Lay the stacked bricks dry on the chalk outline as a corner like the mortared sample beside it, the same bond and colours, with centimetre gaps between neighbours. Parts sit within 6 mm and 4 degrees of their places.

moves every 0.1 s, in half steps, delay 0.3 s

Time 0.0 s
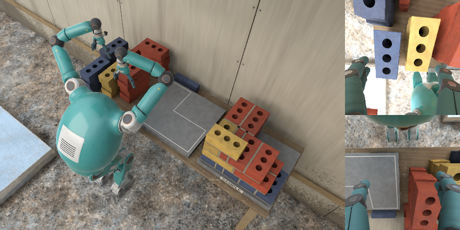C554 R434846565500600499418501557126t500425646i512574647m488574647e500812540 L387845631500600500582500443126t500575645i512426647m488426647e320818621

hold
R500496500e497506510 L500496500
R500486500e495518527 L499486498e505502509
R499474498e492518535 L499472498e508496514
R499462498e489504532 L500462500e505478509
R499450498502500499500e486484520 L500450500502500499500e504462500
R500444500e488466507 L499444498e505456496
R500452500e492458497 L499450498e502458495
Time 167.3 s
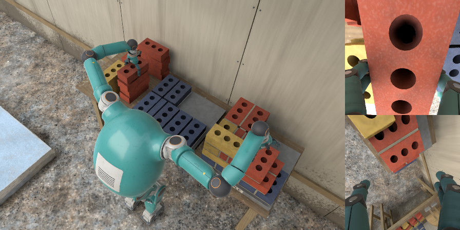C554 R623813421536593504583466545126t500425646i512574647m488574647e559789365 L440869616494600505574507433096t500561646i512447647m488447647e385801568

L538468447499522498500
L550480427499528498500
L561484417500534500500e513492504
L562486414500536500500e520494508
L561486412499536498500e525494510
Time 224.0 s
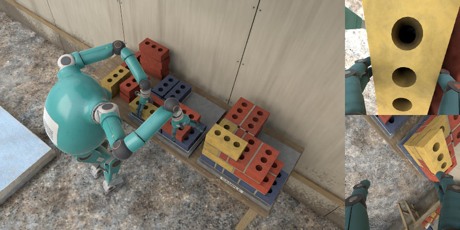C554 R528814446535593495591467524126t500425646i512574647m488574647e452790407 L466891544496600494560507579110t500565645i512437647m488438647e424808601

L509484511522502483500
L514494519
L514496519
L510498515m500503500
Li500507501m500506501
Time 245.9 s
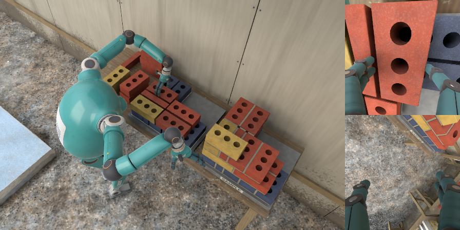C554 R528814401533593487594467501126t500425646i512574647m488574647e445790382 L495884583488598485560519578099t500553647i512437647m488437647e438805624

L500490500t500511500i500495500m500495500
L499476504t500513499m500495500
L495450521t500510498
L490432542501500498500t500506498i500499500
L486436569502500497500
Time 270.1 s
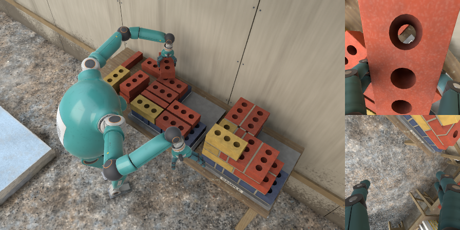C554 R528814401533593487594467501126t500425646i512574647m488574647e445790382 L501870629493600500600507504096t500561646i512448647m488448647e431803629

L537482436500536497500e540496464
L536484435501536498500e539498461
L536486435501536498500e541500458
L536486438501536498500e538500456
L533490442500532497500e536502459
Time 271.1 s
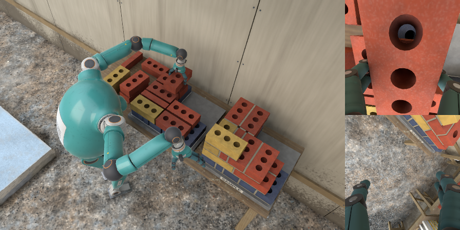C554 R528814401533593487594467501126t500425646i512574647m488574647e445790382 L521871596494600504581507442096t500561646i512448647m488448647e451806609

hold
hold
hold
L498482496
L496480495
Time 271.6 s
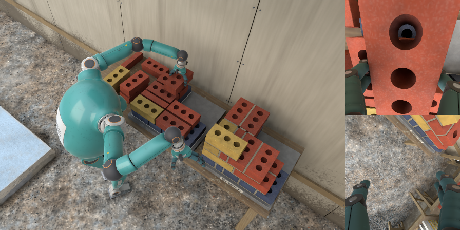C554 R528814401533593487594467501126t500425646i512574647m488574647e445790382 L522872595494600505579507439096t500561646i512448647m488448647e452807608

hold
hold
hold
L500494500500500500500
L500506500502500501500
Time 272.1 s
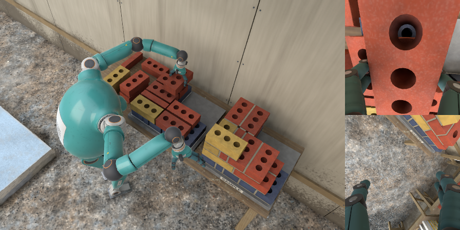C554 R528814401533593487594467501126t500425646i512574647m488574647e445790382 L521871595495600505579507439096t500561646i512448647m488448647e452807608

L500514497
L500510497
L498498499
L498488499
hold
hold
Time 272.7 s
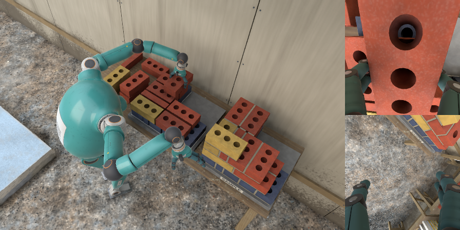C554 R528814401533593487594467501126t500425646i512574647m488574647e445790382 L522877595493600505579508439096t500561646i512448647m488448647e453809607

L498498499t500480501i500516500m500516500
Lt500499500i500500501m500500501
Lt500502500i500499500m500499500
Lt500502500i500497500m500497500
Lt500503500i500497500m500497500
Lt500506500i500491500m500491500
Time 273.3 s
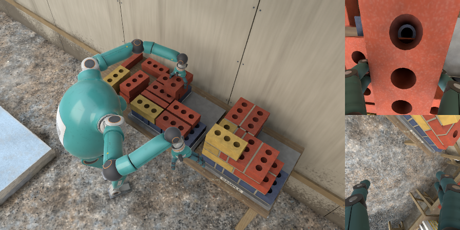C554 R528814401533593487594467501126t500425646i512574647m488574647e445789382 L522877595494600506579508439099t500563645i512446647m488446647e453810607

Lt500508500i500488500m500487500
Lt500505500
Lt500501500i500494499
Lt500498500
hold
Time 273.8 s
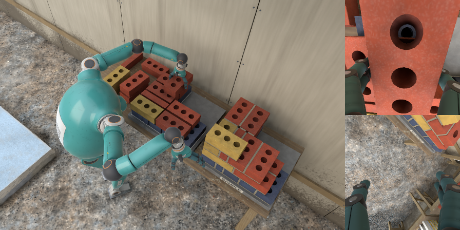C554 R528814401533593487594467501126t500425646i512574647m488574647e445789382 L521877595494600505579508439118t500571645i512436647m488435647e453810608

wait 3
L500492500
L500484500
L500464500
L500438500
L498428503500498500500e498458496
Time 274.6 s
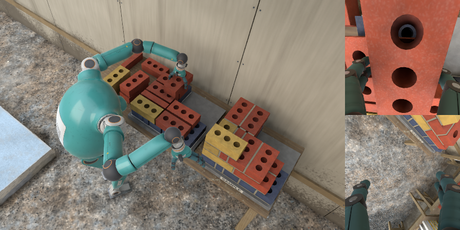C554 R528814401533593487594467501126t500425646i512574647m488574647e445790382 L521876595494600505579508439121t500569645i512432646m488432647e453810608

L493438510499494502500
L486458524500486500500
L476480542500476500500
L469494554500468500500
L466500559498464499500
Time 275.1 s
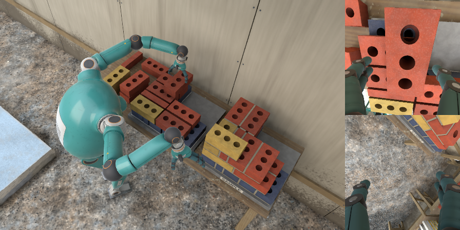C554 R528814400533593487594467501126t500425646i512574647m488574647e445790382 L520861596493600505581508442121t500569645i512432646m488432647e451802608

L465500561498464499500
L464500562498464499500
L464500562500462500500
L465498561500462500500
L465498561500464500500
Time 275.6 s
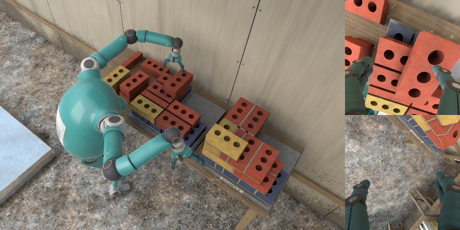C554 R528814401533593487594467501126t500425646i512574647m488574647e445790382 L511860612493600502595507469121t500569645i512432646m488432647e442800618

L464498562500464500500
L464502562500464500500
L465508561500464500500
L464524562500464500500e467506523
L464542562500462500500e471510521
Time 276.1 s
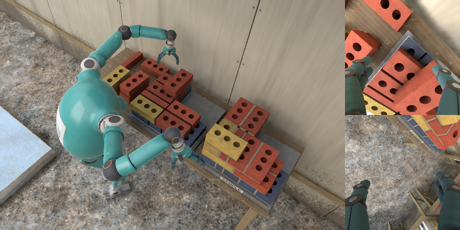C554 R528814401533593487594467501126t500425646i512574647m488574647e445790382 L501860629494600499600506504121t500569645i512432646m488432647e432799627

L465560561500462500500
L465572561500464500500
L464580562500464500500
L464582562500464500500
L465582561500464500500
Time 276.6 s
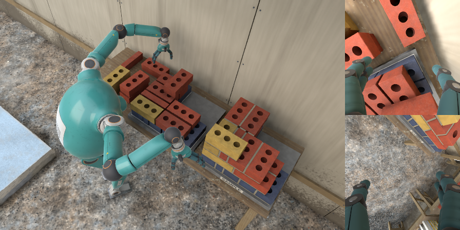C554 R528814400533593487594467501126t500425646i512574647m488574647e445790382 L492871645494600497592507539121t500569645i512432646m488432647e423802633

L465580561501464498500
L466572559503466500500
L468560556502468501500
L476544542500474500500
L486524524500484500500
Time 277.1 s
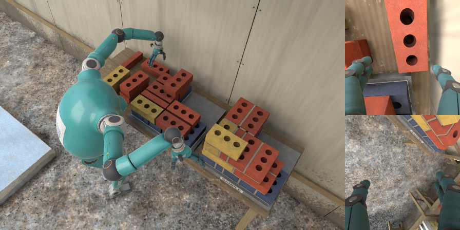C554 R528814401533593487594467501126t500425646i512574647m488574647e445790382 L482893662496600495573507568121t500569645i512432646m488432647e418813637

L493510510
hold
hold
hold
hold
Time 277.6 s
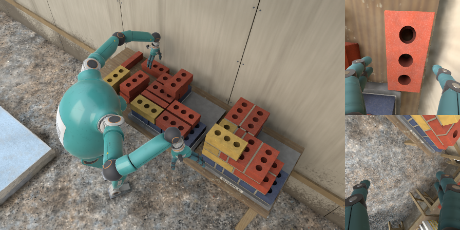C554 R528814401533593487594467501126t500425646i512574647m488574647e445790382 L477901670496600494561507579121t500569645i512432646m488432647e418820638

L502500501
L503502502
L502502501
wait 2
L500508500
L498520499
L500540497
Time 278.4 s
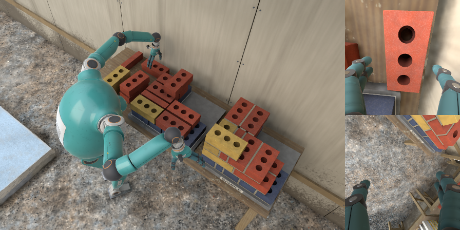C554 R528814401533593487594467501126t500425646i512574647m488574647e445790382 L477902670496600494561507579121t500569645i512432646m488432647e419821637

L500554500
L502560501
L502560501
L500546500
L500526500
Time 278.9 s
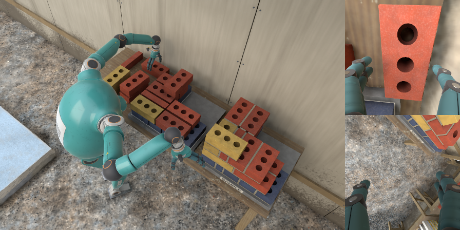C554 R528814401533593487594467501126t500425646i512574647m488574647e445790382 L477909670496600494561507579121t500569645i512432646m488432647e421826636

L500510500501500498500
hold
hold
hold
L500500500t500494500i500506500m500504499
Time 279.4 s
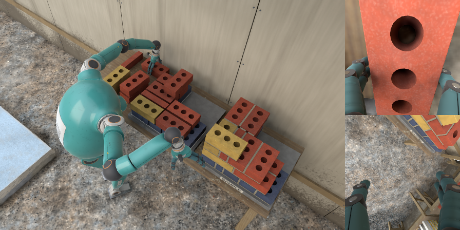C554 R528814401533593487594467501126t500425646i512574647m488574647e445790382 L477920670496600494561507579121t500569645i512432646m488432647e423833634

hold
Lm500504500
Lt500498500i500505500m500505500
Lt500503500i500505500m500506500
Li500505500
Li500505500m500505500
Li500506500m500506500
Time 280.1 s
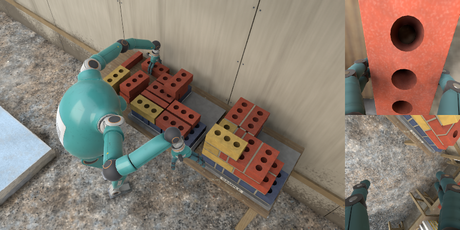C554 R528814401533593487594467501126t500425646i512574647m488574647e445790382 L477920670496600495561507579110t500564645i512438646m488436647e423833634

Li500506500m500506500
Li500506500m500506500
Li500501500m500506500
Lt500498500i500501500m500501500
Lt500482502i500511501m500510501
Lt500468501i500522500m500520500
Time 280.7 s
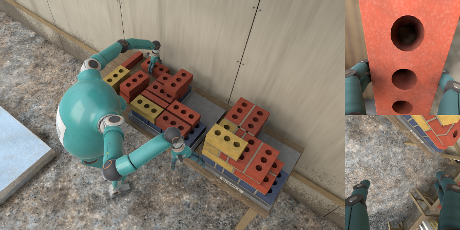C554 R528814401533593487594467501126t500425646i512574647m488574647e445790382 L477920670496600494561507579103t500568645i512447646m488447646e423833634

Lt500459499i500531498m500530498
hold
L500496497m500530498
L500492497
L500488497i500531497
L500484497
L500480500
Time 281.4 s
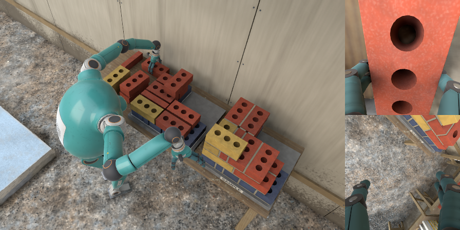C554 R528814401533593487594467501126t500425646i512574647m488574647e445790382 L477920670496600494561507579096t500562646i512448647m488448647e424833634

L502476501
L503474502t500462498i500529497m500529497
L504470501
L503468500
L501454498
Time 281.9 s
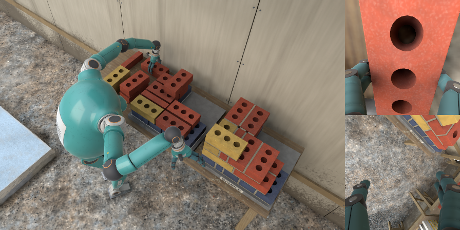C554 R528814401533593487594467501126t500425646i512574647m488574647e445790382 L477919670495600494561508579096t500561646i512448647m488448647e423832634

L500448500
L502448501
L501448498
L501442498
L501438498
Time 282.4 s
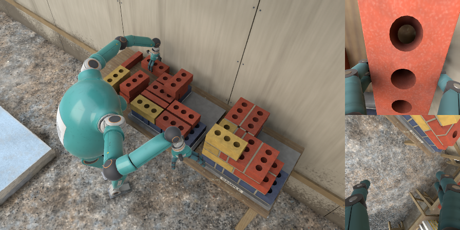C554 R528813401533593487594467501126t500425646i512574647m488574647e445790382 L477913670496600495561507579096t500561646i512448647m488448647e421827636

L500438497
L500438497
L500436500e494468505
L501436498e495466504
L501436498e495470504
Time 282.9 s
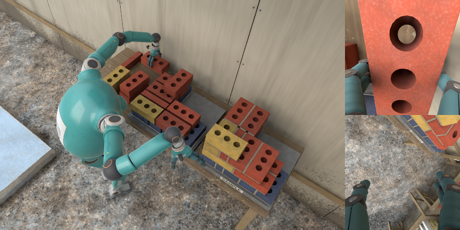C554 R528814401533593487594467501126t500425646i512574647m488574647e445790382 L477901670496600494561507579096t500561646i512448647m488448647e418820638

L501438496e495472504
L501436496e496472502
L501436496e494470501
L503436492501504498500e494470501
L505440482500512500500e496474499
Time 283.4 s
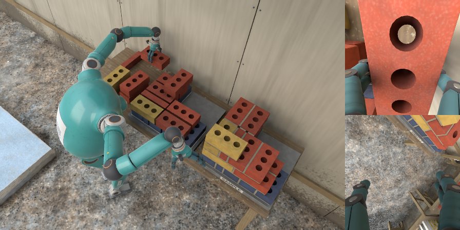C554 R528814401533593487594467501126t500425646i512574647m488574647e445790382 L477888670496600494561507579096t500561646i512448647m488448647e416813639

L512436469500524497500e496470499
L515438457501532498500e497470498
L514444451501534498500e500472497
L514452451500536500500e503474495
L516460453500538500500e506480495
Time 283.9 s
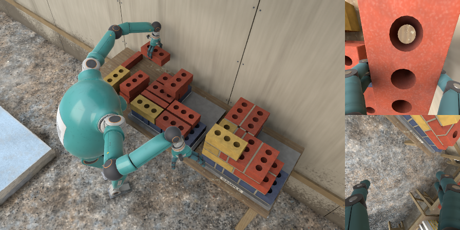C554 R528813401533593487594467501126t500425646i512574647m488574647e445790382 L478875667496600495568507573096t500561646i512448647m488448647e414807639

L517474451500538500500e508490496
L516476453500536497500e505486496
L515480450500536497500e508488496
L515484450501536498500e511492495
L517484451501538498500e512492494
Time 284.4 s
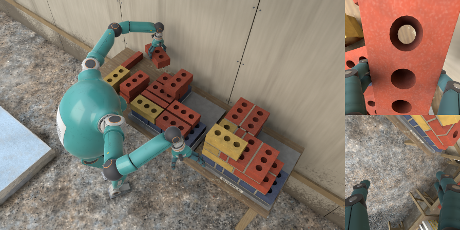C554 R528814401533593487594467501126t500425646i512574647m488574647e445790382 L483868655494600497589507545096t500561646i512448647m488448647e414802638

L515486450500538500500e513490492
L514484451498536499500e512492494
L514484451500536497500e511496495
L514484451501536498500e515496493
L514482451501536498500e518494491
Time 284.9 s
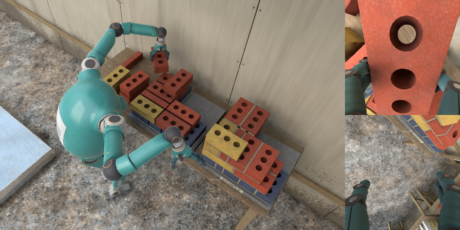C554 R528814401533593487594467501126t500425646i512574647m488574647e445790382 L487867642493600499599507511096t500561646i512448647m488448647e417801636

L514486451500536500500e517492490
L515484450498538499500e520494489
L514484451498538499500e520494489
L514482451501536498500e518492488
L513486453501534498500e521494488
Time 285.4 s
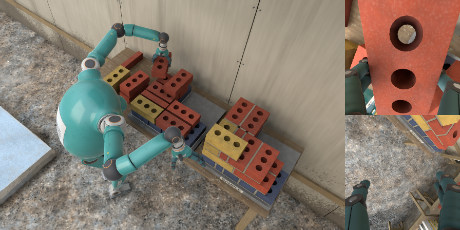C554 R528814401533593487594467501126t500425646i512574647m488574647e445790382 L491867629494600502597507477096t500561646i512448647m488448647e421800634

L513484458498532499500e518494488
L510486468500524500500e514496490
L505486479501514498500e509496494
L501486488498508499500e501496498
L500484497498502499500e501494498
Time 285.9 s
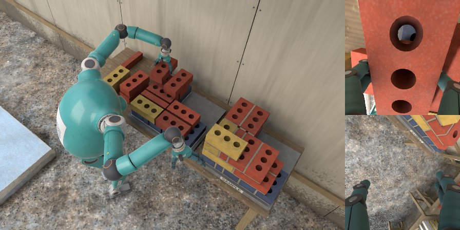C554 R528814401533593487594467501126t500425646i512574647m488574647e445790382 L495867617495600503583506445096t500561646i512448647m488448647e426800631

L498484499e501494498
Le501494498
hold
hold
hold
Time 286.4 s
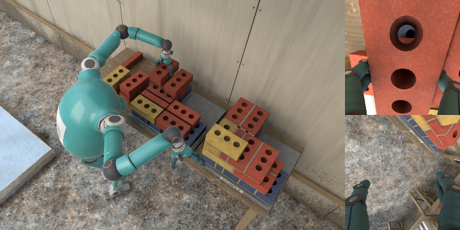C554 R528814401533593487594467501126t500425646i512574647m488574647e445790382 L496867615495600504579506439096t500561646i512447647m488448647e427800630

L498484496
hold
hold
hold
L498492499500500500500
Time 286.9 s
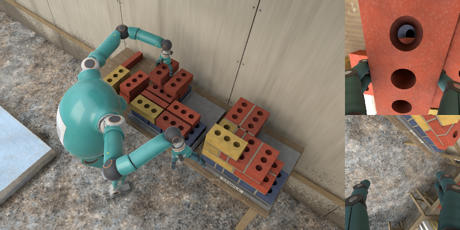C554 R528814401533593487594467501126t500425646i512574647m488574647e445790382 L496867614495600504579506439096t500561646i512448647m488448647e427800630

L499502502502502501500
L500520500
L498528499500500500500
L497522498e504510501
L500510497e503504500
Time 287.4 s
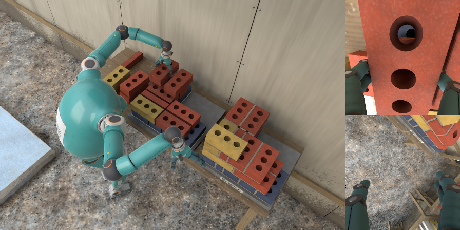C554 R528814401533593487594467501126t500425646i512574647m488574647e445790382 L496870615494600504579507439096t500561646i512447647m488448647e428801630

L501496496e504498498
Le501494498
hold
hold
L498498499t500472501i500523499m500522499
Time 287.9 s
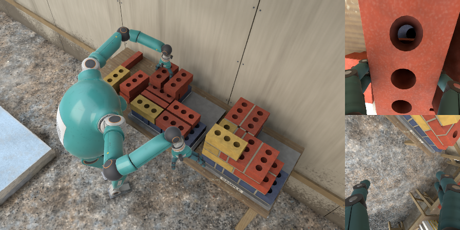C554 R528814401533593487594467501126t500425646i512574647m488574647e445790382 L496877615494600504579508439096t500561646i512447647m488448647e429805630

Lt500490501i500508500m500508500
Lt500501500i500499500m500499500
Lt500502500i500498500m500498500
Lt500503500i500497500m500497500
Lt500504500i500497500m500497500
Lt500505500i500492500m500492500
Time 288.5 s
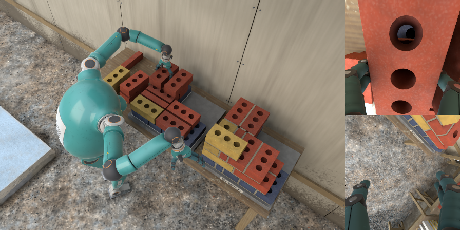C554 R528814401533593487594467501126t500425646i512574647m488574647e445789382 L496877614494600504579507439100t500562645i512445646m488445647e429805630

Lt500501500i500493500m500493500
Lt500499500
Lt500497500
L500498500
L500488500
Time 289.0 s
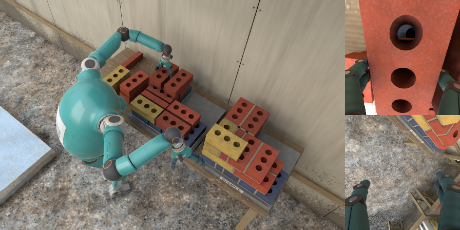C554 R528814401533593487594467501126t500425646i512574647m488574647e445789382 L496877614494600504579507439112t500567645i512438647m488438647e429805630

L500478500498500499500
L497468500491500489500
L496466502484500477500
L500470500479500471500
L506478495479500473500
L515488489487500484500
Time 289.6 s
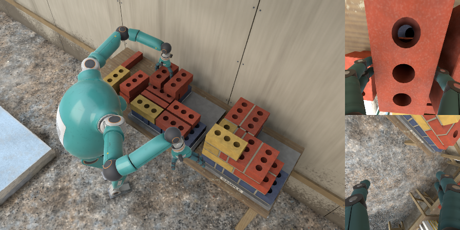C554 R528814400533593487594467501126t500425646i512574647m488574647e445790382 L496873614497600501579503439110t500564645i512437647m488437647e426803632

L521494483
L518498485
L511498491i500505501m500505501
L507498493i500508502m500508502
L507498493i500510502m500510502
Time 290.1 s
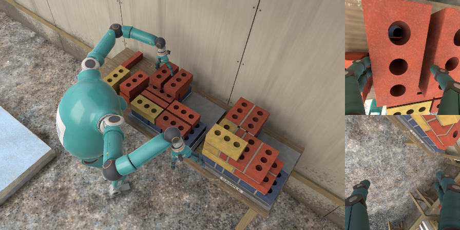C554 R528814401533593487594467501126t500425646i512574647m488574647e445790382 L498868612515598489578481440115t500564645i512432645m488432646e418803636

Li500511503m500511503
L509498494i500513503m500512503
Li500513503m500513503
Li500514503m500514503
L507498493i500514503m500514503
